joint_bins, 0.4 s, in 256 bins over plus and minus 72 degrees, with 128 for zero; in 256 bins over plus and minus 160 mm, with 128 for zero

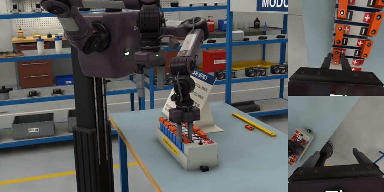R joints 152 54 -146 101 -84 31 121, 455 -380 365, 0 0 -100, 0 -100 0, 110. L joints 92 -8 -115 77 -66 7 134, 430 -95 105, 0 0 -100, 67 74 0, 31. Torso joints 858. Base. Camera 1059 -1394 638, -51 82 -24, 85 52 -3

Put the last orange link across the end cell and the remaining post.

128 128 128 129 128 127 128 255 132 130 131 132 125 130 129 71 130 128 128 128
